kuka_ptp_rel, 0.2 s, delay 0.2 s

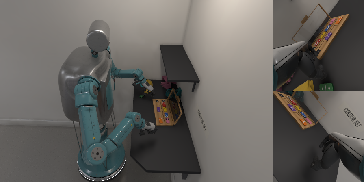R joints 25 57 -44 132 26 -69 47, 402 -216 73, 0 0 -100, 97 25 0, 23, tips 16 21 106, 16 73 108, 6 44 74. L joints 8 30 -19 126 20 -76 17, 419 201 49, 1 1 -100, -96 29 -1, 23, tips 17 -21 107, 17 -73 108, 7 -43 74. Torso joints 308. Base. Camera 322 -902 961, 0 79 -61, 100 2 3

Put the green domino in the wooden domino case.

R: GRIP(22.8)
L: PTP_REL {A1 -0.49, A2 0.44, A3 0.37, A4 0.18, A5 0.49, A6 0.65, A7 -0.46}
L: GRIP(22.4)
